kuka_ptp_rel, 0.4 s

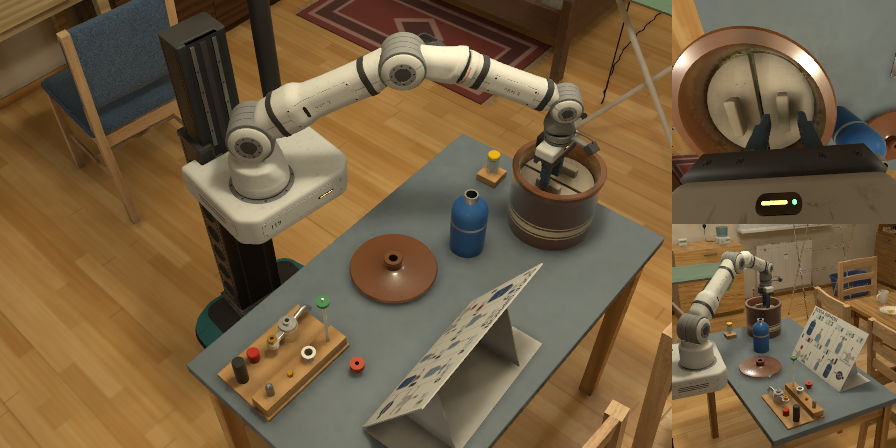R joints -47 56 58 0 66 39, 542 518 198, 0 0 -100, 13 -99 0, 38. Torso joints 534. Base. Camera 1260 -625 1467, -55 39 -74, 63 77 -6

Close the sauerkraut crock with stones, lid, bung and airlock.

PTP_REL {A1 0.50, A2 -3.89, A3 2.30, A4 0.01, A5 1.45, A6 -0.51}
GRIP(74.7)
